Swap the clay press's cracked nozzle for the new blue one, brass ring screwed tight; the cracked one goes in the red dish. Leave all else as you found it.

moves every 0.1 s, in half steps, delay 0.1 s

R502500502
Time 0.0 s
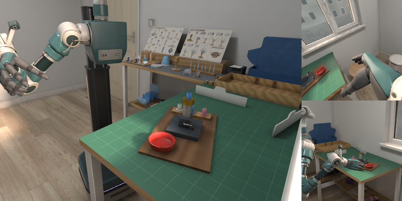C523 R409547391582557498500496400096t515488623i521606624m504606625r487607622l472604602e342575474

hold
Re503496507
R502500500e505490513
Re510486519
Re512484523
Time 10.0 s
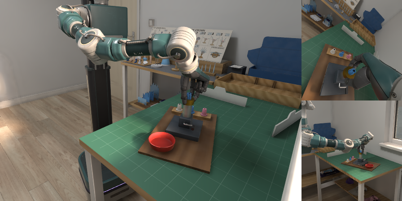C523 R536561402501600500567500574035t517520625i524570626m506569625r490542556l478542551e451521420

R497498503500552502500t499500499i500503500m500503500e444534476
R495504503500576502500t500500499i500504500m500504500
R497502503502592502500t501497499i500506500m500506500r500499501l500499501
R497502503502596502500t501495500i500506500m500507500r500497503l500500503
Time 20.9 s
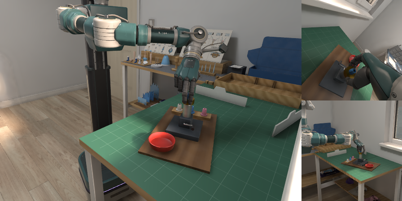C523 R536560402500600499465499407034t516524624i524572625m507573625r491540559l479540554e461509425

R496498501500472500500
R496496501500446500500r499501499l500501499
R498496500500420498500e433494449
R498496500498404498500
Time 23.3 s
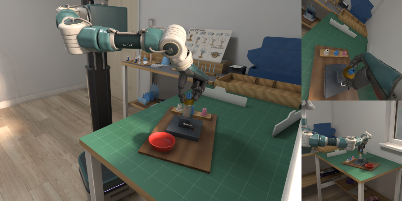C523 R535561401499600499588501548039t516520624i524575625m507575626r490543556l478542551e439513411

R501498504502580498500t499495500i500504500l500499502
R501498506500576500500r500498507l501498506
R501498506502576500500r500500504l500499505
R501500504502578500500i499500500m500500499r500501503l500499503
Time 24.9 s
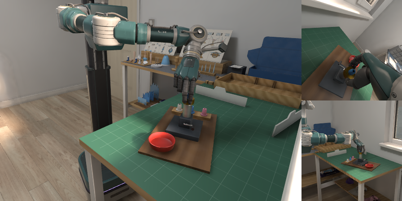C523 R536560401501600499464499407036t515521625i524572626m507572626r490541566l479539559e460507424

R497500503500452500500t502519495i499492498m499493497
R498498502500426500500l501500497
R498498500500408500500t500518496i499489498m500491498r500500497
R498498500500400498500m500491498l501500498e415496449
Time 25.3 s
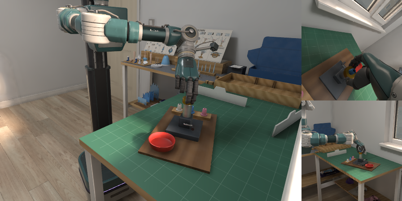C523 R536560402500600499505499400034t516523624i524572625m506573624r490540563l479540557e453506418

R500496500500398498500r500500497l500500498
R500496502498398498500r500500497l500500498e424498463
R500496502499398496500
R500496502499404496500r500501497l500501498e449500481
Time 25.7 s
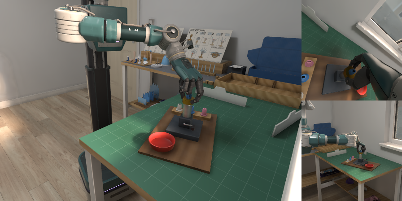C523 R535561402499600499572500431034t516523624i524572625m506572625r490540560l479540554e436505408

R500496502498414498500
R502496500498420498500
R502496500501422496500r499501499l500501498
R500496500501424496500
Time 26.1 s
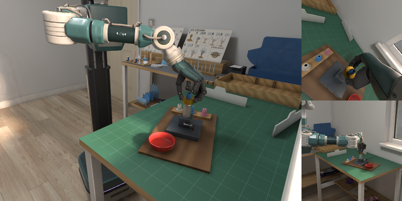C523 R535561402499600499599501488034t516523624i524572625m506572625r491541557l479541553e429506406

R502496500500424498500
R502498500498420498500t499518495r500501499e551520521
R502498502498418498500
R502498502500424498500
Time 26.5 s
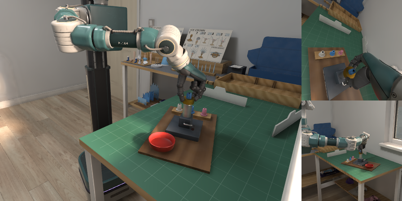C523 R535561401500600499589501545034t516523624i524572625m506572625r490542556l478541551e434512408

R501500504500438500500
R501498504500464500500
hold
R501498504500498500500
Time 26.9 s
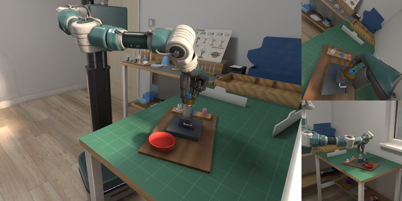C523 R535561401500600500566500575034t516523624i524572625m506572625r490542556l478541551e448511415

hold
hold
R501500504t498513497i499493499m500494498
R499500504500506500500t499504500i500498500m500498500
R500498502500528500500t500499500i500501500m500501500
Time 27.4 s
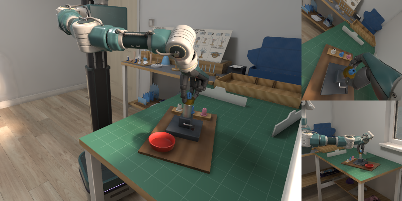C523 R535561401500600499567500574035t516522624i524572625m506572625r490542556l478541551e447512415

R500498502500552502500t500499500i500502500m500502500e443504470
R500498502502570502500t501499500i500502500m500502500
R499498504502580500500t501498500i500502500m500503500
R499498504500582500500t500494500i500505500m500505500r500499502l500499501e444474476
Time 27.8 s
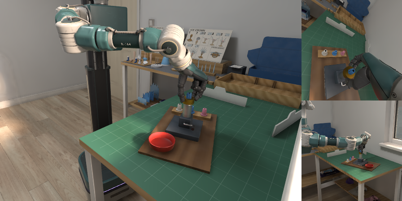C523 R535561401499600499591501541039t516520624i524574625m506574625r490542556l478541551e437512410

R501498506500580500500r500499504l500499503
R501498506502576500500t499496500l500499503e481476492
R501500504502578500500r500499506l501499505e496504499
R500500502502584500500r500499505l500499503
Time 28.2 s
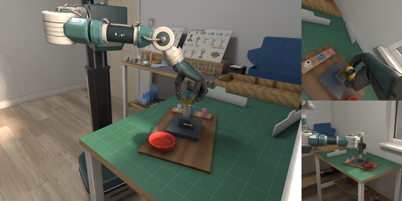C523 R535560402500600499599500484049t516515624i524579625m506578625r490541560l478540554e428506406

R501500504502590500500r500499505l500500503
R501498504502596502500r500500502l500500502
R501500504499600504500r500500502
R502500502499604504500l501500502
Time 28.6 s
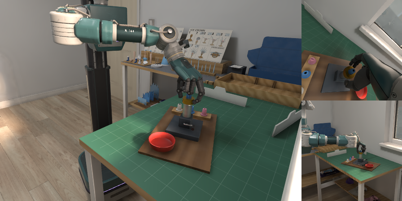C523 R535560402501600500566500425049t515515624i524579625m506579625r490540565l478540558e433506407

R502500502502604502500
R500500502502604502500l500500501e591504554
R499502504501594504500t500506500i500494500m500494500l500499501
R499500506501580504500t500511500i500489500m500489500
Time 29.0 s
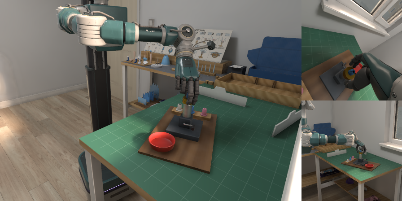C523 R536560401502600500496500400049t515515624i524579625m506578625r490540566l479540559e450507416

R497502505501554504500t500512500i500488500m500489500
R497500503500524502500t500505499i499498499m500498499r500500499l500500499
R497500503500492502500t501511498i499497499m500496498r500500497l501500498
R497500503500460500500t502519495i498493498m500493497l501500497
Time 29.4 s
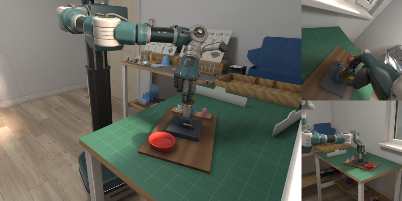C523 R536560401501600499465500406036t515521625i524572626m506572626r490540566l478539559e460508424

R498498502500434500500i499491498m500491497r500500497e444492455
R498498502498414498500t501519495i499489498m500489497r500500497l501500497
R498498500498402498500r500500497e417488446
R498498500500396498500r500500497l501500498
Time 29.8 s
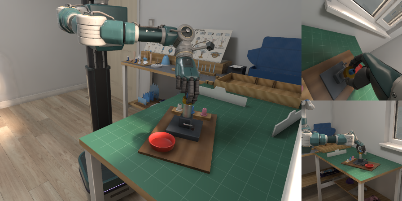C523 R536560402500600499518499402034t516523624i524572625m506572625r490540562l479539556e450507416

R500496502500396498500r500500497l500500498
R500496502498398498500e432504471
R500496502498404498500r500501497l500501498e445500480
R500496502498412498500e468496487
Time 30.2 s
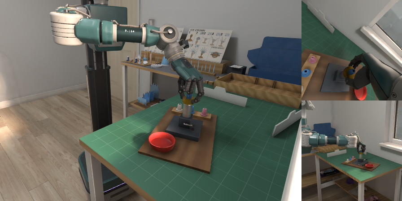C523 R535560401499600499581500441034t517523624i524572626m506571625r491540559l479539554e433506407

R502496502501418496500
R500496502501422496500t499519495i498489497r499501499l500501499
R500496502500424498500
R502496502498424498500
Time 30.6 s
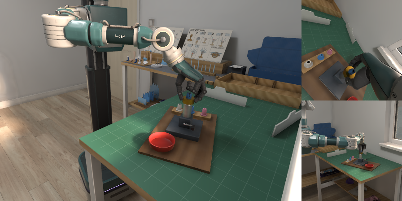C523 R535561402500600499600500498034t516523624i524572625m506572625r490541557l479540552e428508406

R502498502498420498500r500501499l500501499
R502498502500416498500e567512531
R502498502500422498500
R502500502498432498500t499516496i499491498m500491497r500501500
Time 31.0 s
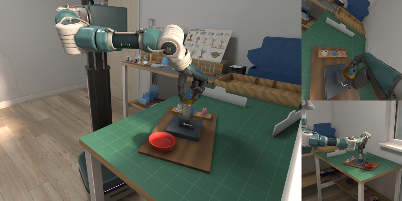C523 R535561401500600500584500555034t516523624i524572625m506572625r490542556l478542551e437513410

R499500504498456500500t500507499i500496500m500496499
Rt500499500i500501500m500501500r500499500
R500498502500518500500r500499500
R500498502500548500500t500499500i500502500m500502500
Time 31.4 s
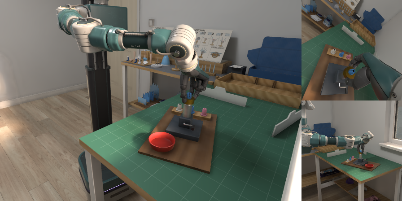C523 R536560401500600500571500570037t516520624i524573625m506572626r490542556l478542551e445512414

R498498502500568502500t500499500i500503500m500503500e427504466
R499498504500580502500t500496500i500505500m500505500l500500501
R499498504500582500500t500495500i500506500m500505500r500499504l500499501e442476473
R501496504502580498500t499496500i500503500l500498505
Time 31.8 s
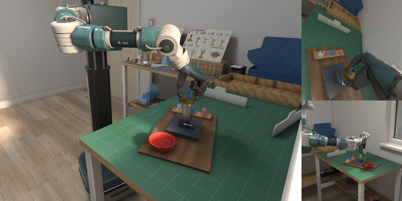C523 R535561401499600499596501529043t516518624i524577625m506576626r490541556l478542551e434512408

R501498504502576500500r500499507l500499503
R501500506502578500500l500499503e492502498
R499500504502582500500t500499500r500500504l501499504
R500500502502588502500l501499504
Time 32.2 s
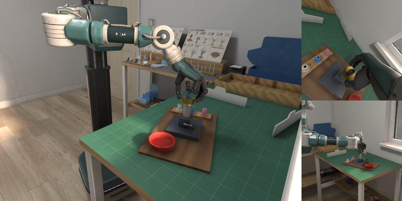C523 R535560402500600500596500471048t515515624i524579625m506579626r490540563l478540555e428507406

R502498502500596502500r500500502l501500504
R503500505500600502500l500500502
R501502504502602502500
R500502502501604504500
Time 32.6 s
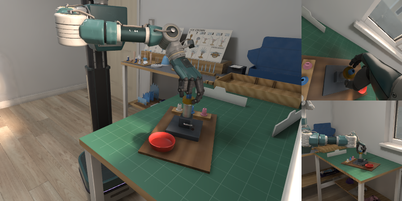C523 R536560401501600500554499416049t515515624i524579625m506579626r490540566l479539560e436507409

R500500502501604504500
R499500504501598504500t500505500i500495500m501495500
R499502506501582504500t500510500i500490500m501489500e576500557
R499502506499560504500t500509500m500491500
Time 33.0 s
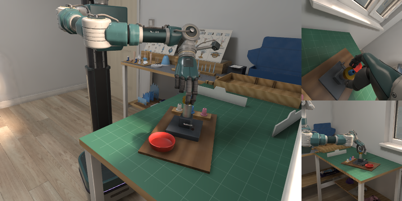C523 R536560401501600500483500401045t515517624i524577626m506576626r490540566l479539560e453509419

R497498505500530502500t500505499i500498499m500497499l500500499
Rt501511498i499497499m499496498r500500498l501500498
R497500503t502518495i499493498m500492496r500500497l501500497
Rt502519496
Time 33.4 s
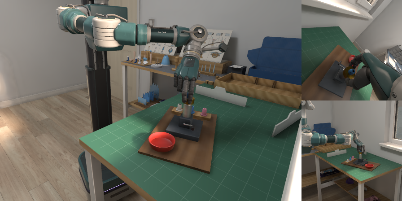C523 R536560402500600499465500407035t515522624i524572625m506572625r490540565l479539558e460509425

Rt502519495i499490498m500490497r500500497l501500497
R498498502500502500500r500500497
Rl500500498
Rr500500497l500500498
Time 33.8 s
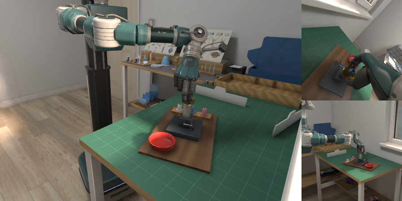C523 R536560402500600499464500407034t515523624i524572625m506571625r491540561l480539555e460509425

hold
Ri498490498r500501497l500501498
R498498500
hold
Rt502520495r499501499l500501499
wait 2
Rr500501499l500501499
R498498502500494500500
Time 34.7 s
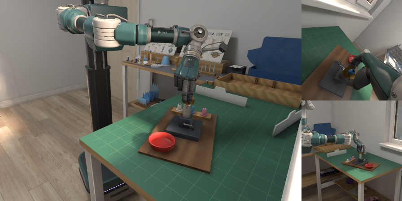C523 R536560401500600500464500407034t515522624i524571625m506571625r490541557l478541552e460509425

R498498502500472500500
R498498502500446500500
R498496500498422498500
R498496500498406498500e422490445
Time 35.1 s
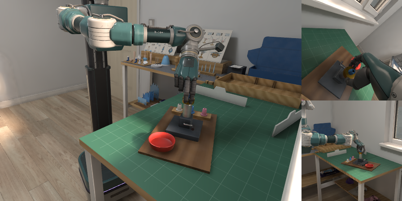C523 R536560401500600500484500401034t516522624i524571625m506571625r490542556l478542551e455509420

R498496502498400498500
R498496502500398498500
R500496502500398498500e423502467
R500496502498398498500
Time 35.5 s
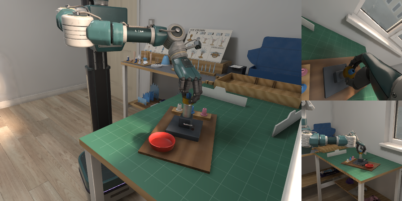C523 R535560401500600500553500415034t517522624i524572625m506571625r490542556l478542551e438508410

R499496504498406498500e452496484
R500494502501414496500t499519495r500501499
R500494502501418496500e486510497
R500496502498420498500
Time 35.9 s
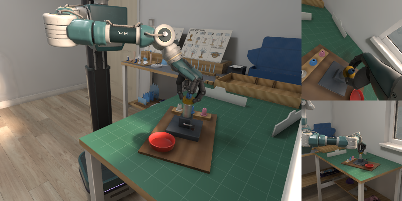C523 R535560401499600499595501470034t517523624i524573625m506571625r490542556l478542551e428508406

R500496502498420498500
R500496502500418498500
R500496502500416498500
R499498504500420498500t498517496
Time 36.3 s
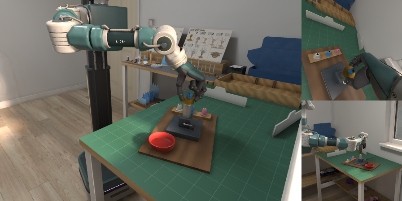C523 R535560401499600499596501530034t516524624i524573625m506572625r490543556l478542551e432512408

R499498504500428498500
R499498504500448498500t499509498i499494499m500495498
R499498504500476500500t501500500i500501500m500499500
R499498504500508502500t501499500m500501500e496496499
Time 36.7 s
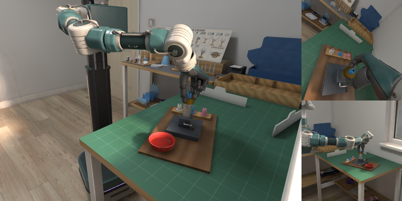C523 R535560401501600499569500573034t515523624i524573625m506572625r490543556l478542551e446513415

R499496504500538502500t501499500i500502500m500501500e456504478
R497496503502562500500t501499500i500502500m500502500
R498498502502576500500t501498500i500503500m500503500e427498468
R500498502500582500500t500494500i500505500m500505499r500499504l500499503
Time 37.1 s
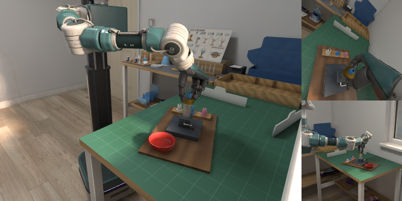C523 R535560401500600499584501554038t516521624i524575626m506575626r490543556l478542551e439513411

R501498504500582500500
R501498506502580500500r500498507l501498506
R501498506502578500500t499498500i500499500r500499504e493480494
R501500504502578500500i500499500m500499500r500500502l500500503
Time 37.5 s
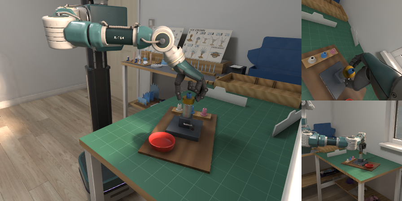C523 R535560401499600499599500490049t516516624i524580626m506580625r490541561l479540556e428507406

R501500504500580500500r500500502l500500502
R501500504500588502500l500500502
R501500504502598502500
R503500503502602502500r500500502
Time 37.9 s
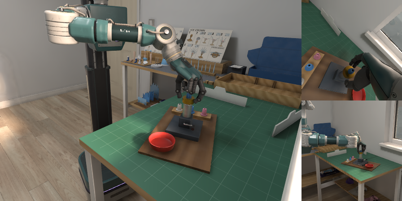C523 R535560401500600500580500440048t515515624i524579626m506579625r490541564l478540558e431506407

R502500502500602502500l500500501e580496537
R502500502500602502500
R499498504501602504500t500502500i500498500m500498500r500499501
R499502506501590504500t500508500i500492500m500493500
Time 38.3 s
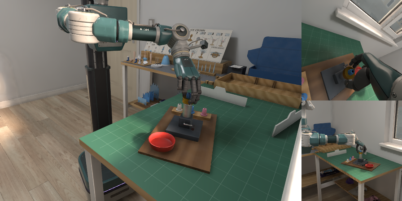C523 R535559401501600499507499400048t515515624i524579626m506578625r490541565l478539560e452506417

R499502506502572502500t500512500i500488500m500489500
R497502503502542502500t500503500i500498500m500499500
R498500502500512502500t501507499i499499499m500499499r500501498l501500498
R498500502500478500500t503515497i499495498m500496498r500500497e484494486
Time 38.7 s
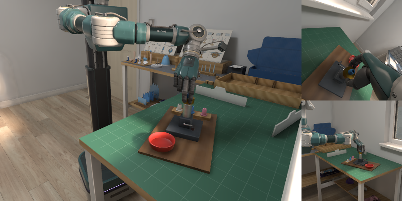C523 R536559401501600500465500406036t514521625i524572626m506572625r490540566l478539560e460507424

R498498502500448500500t502519496i499492498m500493498l501500497
R498498500498424500500t502517496r500500497
R498498500498406498500t501519495i499489498m500491498r500500497l500500498e422492445
R498496500500398498500l500500498
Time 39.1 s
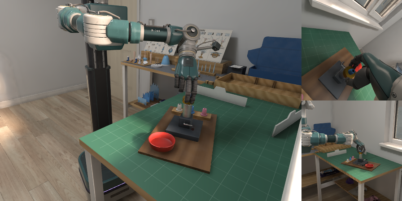C523 R535560402500600499498499400034t515523624i524572625m506572624r491540563l479539557e452506418

R498496500500398498500t500519495r500500497l500500498e419494456
R500496502498396498500l500501498
R500496502498396498500
R500496502499406496500r499501498l500501498e455496482
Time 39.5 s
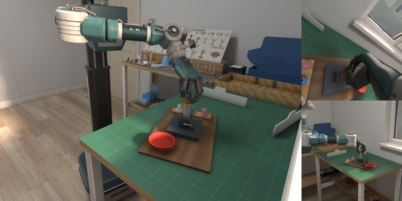C523 R535560401499600499567500426034t516523624i524572625m506571625r491540560l479540554e435505408

R500496502501416496500
R500496502500420498500
R500496502498422498500t499518496r500501498l500501498
R500496502499424496500
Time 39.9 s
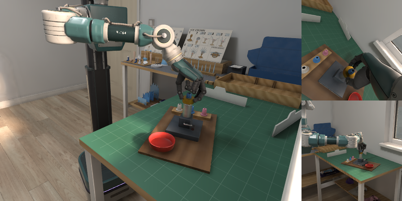C523 R535560401499600500598501482034t515523624i524573625m506572625r490541558l478541553e428506406

R500496502500422498500
R500498502500416498500r500502499
R501498504500416498500
R499498504500424498500
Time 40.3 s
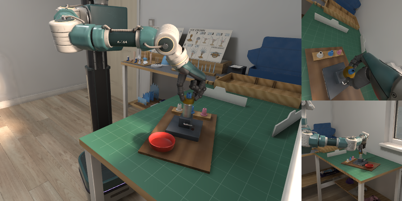C523 R535560401499600499592501540034t514524624i524573625m506572625r490542556l478542551e434512409

R499498504500440498500
R499498504500468498500
hold
hold
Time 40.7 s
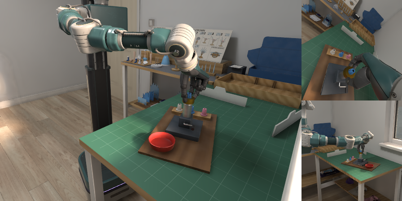C523 R535560401500600500567500574034t513524624i524572625m506572625r490543556l478542551e447512415

hold
hold
Rt501512498i499493499m500493498
R499500504500504500500t500503500i500498500m500498500e498494500
R499498504500526500500t500499500i500501500m500501500
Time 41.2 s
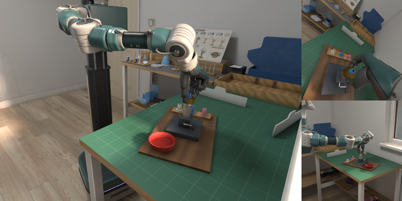C523 R535560401500600500567500574034t513523624i524572625m506572625r490543556l478542551e447512415

R497498503500552502500t500499500i500502500m500502500
R498498502500570502500t501499500i500503500m500503500
R500498502500580500500t501498500i500503500m500502500
R500498502500582498500t501493500i500506500m500506500r500499502l500499501e444478476
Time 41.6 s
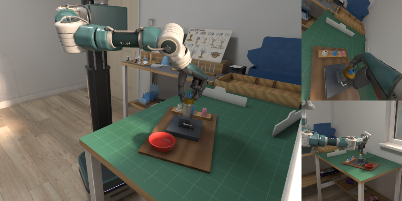C523 R535560401499600499591501541039t513521625i525575626m506575626r490543556l478542551e437512410

R501498504502578498500t501494500i499505500m500504500r500497503l501497503
R501498506502576500500i499502500m500502500r500498506l501498505
R501500506502580502500t501498500r500499504e498500500
R501500504502584502500r500500503l500500502
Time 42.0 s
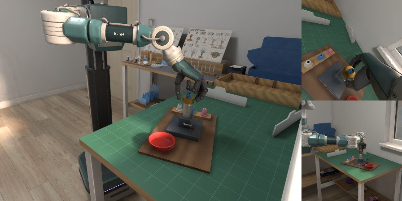C523 R535560401500600499599500484049t514515625i524580626m506579626r490541560l479539555e428506405

R502500502502588500500r500500502l500500503
R502498502500596502500t501500500r500500502
R501500504500602502500r500500502l500500503
R501500504500604502500r500500502
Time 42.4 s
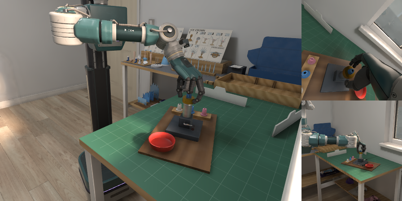C523 R535559401500600500566500425049t515515625i524579626m506579626r490541563l479539558e433506407

R500502502502602502500r500500502
R500502502501602504500r500500502e591504554
R499502504501594504500t500506500i500494500m500494500
R499500506501580504500t500511500i500489500m500488500
